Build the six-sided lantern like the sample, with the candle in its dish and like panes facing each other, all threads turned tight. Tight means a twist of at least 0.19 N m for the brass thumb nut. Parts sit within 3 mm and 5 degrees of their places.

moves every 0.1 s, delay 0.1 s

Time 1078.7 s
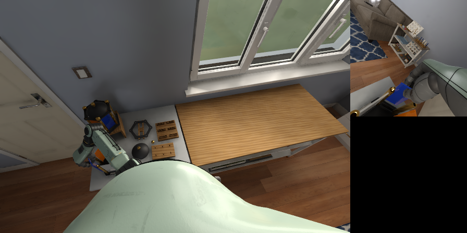C555 R375714317496600496422495438000t519547649i531564650m508566649r486551568e459646283

R505500504500501500500
R505500504
R505500503499501500500
R504501503
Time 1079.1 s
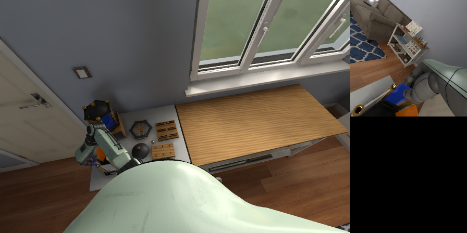C555 R377714319496600496421494439000t519547649i531563650m508566650r486551568e460646284

R504502504500501500500
R503503503
R502505501
R501505500
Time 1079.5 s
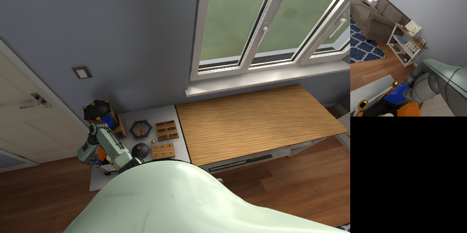C555 R378715320496600496420494440000t519547649i531563650m508566650r486551568e461646284

R500505500
R500505500
R500505500
R500507500
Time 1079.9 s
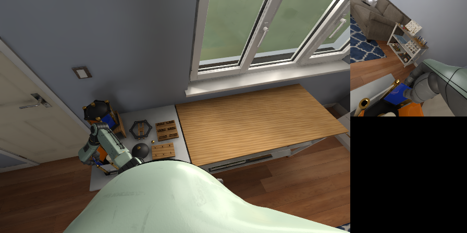C555 R378717320496600496420494440000t518547649i531563650m508566650r486551568e460646284

R500499500
R501499499t503513496
hold
hold
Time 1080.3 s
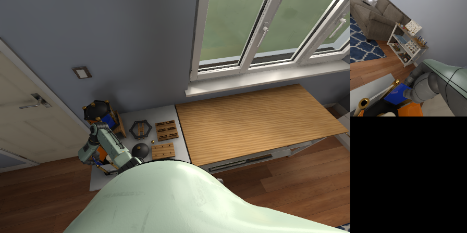C555 R378717320496600496420494440000t518547649i531563650m508566650r486551568e460646284

hold
hold
R500497500
R500493500
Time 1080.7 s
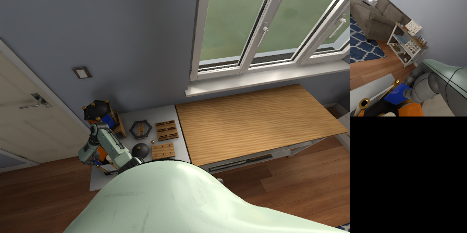C555 R378717320496600496420494440000t519547649i531563650m508566650r486551568e460646284

R500491500
R500492500
hold
hold
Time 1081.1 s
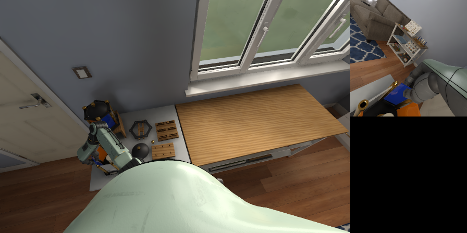C555 R378714320496600496420494440000t519547649i531563650m508566650r486551568e461646284

R500500500
hold
hold
R501499500500502500500
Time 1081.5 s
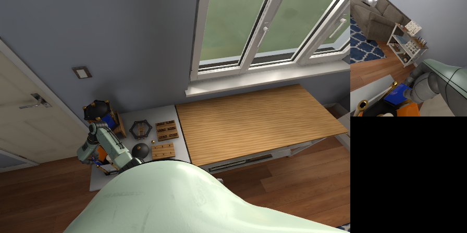C555 R378714320496600496420494440000t519547649i531563650m508566650r486551568e461646284

R501499500500503501500
R501501499500503501500
R501502499501503501500
R500504500
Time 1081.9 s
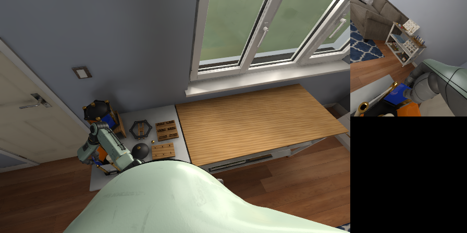C555 R378714320495600496418493443000t519547649i531563650m508566650r486551568e462647283

R500505500
R500505500
R500505500
R500505500
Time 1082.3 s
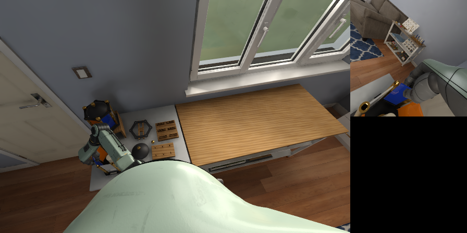C555 R378717320494600497418493444000t519547649i531563650m508566650r486551568e463648282

R500505500
R500505500
R500505500
R500505500
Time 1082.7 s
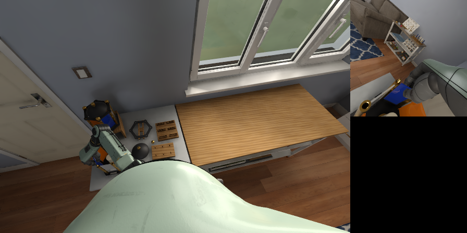C555 R378719320494600497418493444000t519547649i531563650m508566650r486551568e462648282

R500504500
R500503500
hold
hold
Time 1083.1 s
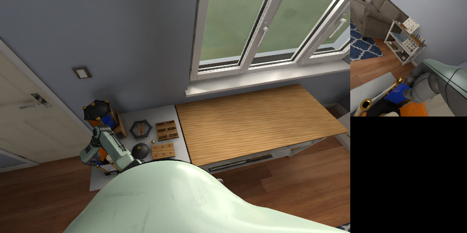C555 R378721320494600497418493444000t519547649i531563650m508566650r486551568e462647283

R501500500t504514495m499494497
Rt503510497i498494498m500496498r500501500
R500500500t503508498i499495498m500497499
R500500500t503506498i499496498r500500501
Rt503505498m500498499r500499502
